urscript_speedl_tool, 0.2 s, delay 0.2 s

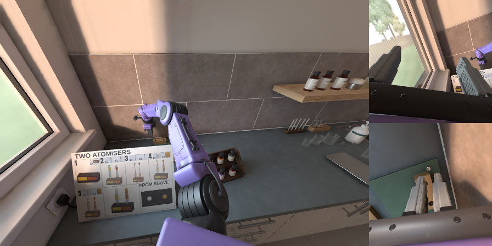R -244 546 713, -6 97 22, -1 -22 97, 15. L -321 56 -150, -29 -23 93, 78 50 37, 94. Base. Head -75 33. Camera 648, 0 54 84, 100 0 0

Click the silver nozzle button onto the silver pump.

speedl(in_tool([0.013, -0.001, 0.080, 0.00, 0.00, 0.00]), a=5) # right
rq_move(215) # right
speedl(in_tool([0.000, 0.000, 0.000, 0.00, 0.00, 0.00]), a=5) # left
rq_move(0) # left
set_base([0.000, 0.000, 0.00])
set_head([0.00, 0.00])
